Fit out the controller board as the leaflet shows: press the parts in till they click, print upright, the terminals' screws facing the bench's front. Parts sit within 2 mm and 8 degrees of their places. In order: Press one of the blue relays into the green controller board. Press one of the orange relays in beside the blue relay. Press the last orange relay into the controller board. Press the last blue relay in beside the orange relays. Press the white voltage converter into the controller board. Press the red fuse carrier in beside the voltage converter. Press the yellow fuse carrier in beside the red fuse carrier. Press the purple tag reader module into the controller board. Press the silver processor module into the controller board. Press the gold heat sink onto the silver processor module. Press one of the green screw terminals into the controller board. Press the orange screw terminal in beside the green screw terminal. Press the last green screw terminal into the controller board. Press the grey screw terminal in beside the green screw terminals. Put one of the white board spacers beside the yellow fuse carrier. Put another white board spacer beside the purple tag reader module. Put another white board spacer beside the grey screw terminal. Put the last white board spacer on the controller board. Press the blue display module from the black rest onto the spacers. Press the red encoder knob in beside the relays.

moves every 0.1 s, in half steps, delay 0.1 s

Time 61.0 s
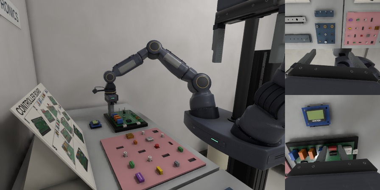C512 R450581473500600500456500590032e515483492 L546501330500600500465500594110e621453352

hold
hold
R503482501
R504462499498500501510
R510444486
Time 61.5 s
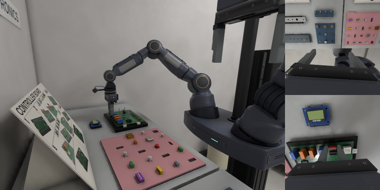C512 R450579473500600500456500590031e516482492 L546501330500600500465500594110e621453352

R519438468
R534452438
R546472417
R556490401
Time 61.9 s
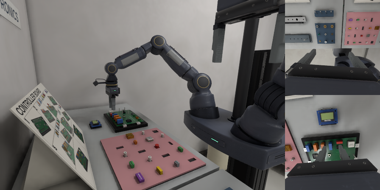C512 R453569466500600499456501590041e520476491 L547501330500600500465500594110e621453352

R557496399
R558498396
R557498399
R558498396
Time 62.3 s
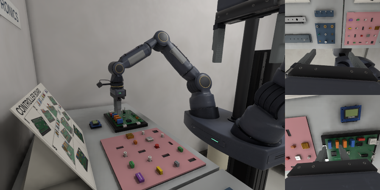C512 R466568443500600500456500590041e523472483 L546501330500600500465500594110e621453352

R559498398e500498456
R560498396
R559500398
R557500399
